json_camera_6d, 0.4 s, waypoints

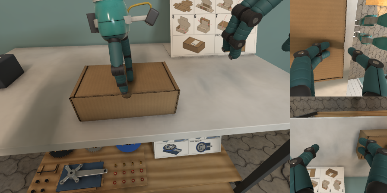R 199 -88 235, -2 67 75, -99 9 -10, 92, tips 0 -55 146, 12 54 147, -12 54 146. L -46 -35 308, 10 86 50, 7 49 -87, 41, tips 0 30 145, 12 -29 147, -12 -28 146. Base. Head -8 39. Camera 1047, 0 -78 -63
{"right": {"position": [0.199, -0.088, 0.235], "rotation": [0.137, 0.740, -0.659, -0.991, 0.092, -0.102], "gripper": 0.092, "thumb": [0.000, -0.055, 0.146], "index": [0.012, 0.054, 0.147], "middle": [-0.012, 0.054, 0.146]}, "left": {"position": [-0.046, -0.035, 0.308], "rotation": [0.993, -0.120, 0.010, 0.068, 0.495, -0.866], "gripper": 0.041, "thumb": [0.000, 0.030, 0.145], "index": [0.012, -0.029, 0.147], "middle": [-0.012, -0.028, 0.146]}, "base": [0.000, 0.000, 0.000], "head": [-0.142, 0.679]}

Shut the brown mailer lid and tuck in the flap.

{"right": {"position": [0.200, -0.089, 0.234], "rotation": [0.136, 0.730, -0.670, -0.991, 0.090, -0.103], "gripper": 0.092, "thumb": [0.000, -0.055, 0.145], "index": [0.012, 0.054, 0.147], "middle": [-0.012, 0.054, 0.146]}, "left": {"position": [-0.045, -0.033, 0.310], "rotation": [0.992, -0.129, 0.014, 0.073, 0.466, -0.882], "gripper": 0.044, "thumb": [0.000, 0.031, 0.145], "index": [0.012, -0.029, 0.147], "middle": [-0.012, -0.033, 0.148]}, "base": [0.000, 0.000, 0.000], "head": [-0.142, 0.679]}
